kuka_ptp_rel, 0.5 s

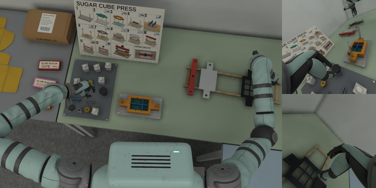R joints 41 51 -13 72 144 137 -137, 514 -537 119, 0 0 -100, -15 -99 0, 54, tips 13 6 105, 18 72 106, 4 73 105. L joints 50 92 -68 119 115 -24 -3, 414 261 135, -10 -31 -95, -82 56 -10, 6, tips 13 -26 104, 13 -53 106, 6 -37 62. Torso joints 263. Base. Camera 83 21 1234, 29 1 -96, 4 -100 0

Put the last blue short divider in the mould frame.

R: PTP_REL {A1 0.04, A2 -0.04, A3 0.00, A4 -0.08, A5 0.00, A6 -0.05, A7 0.01}
R: GRIP(53.6)
L: PTP_REL {A1 -7.75, A2 6.62, A3 1.52, A4 -5.90, A5 12.35, A6 3.50, A7 -1.09}
L: GRIP(6.2)
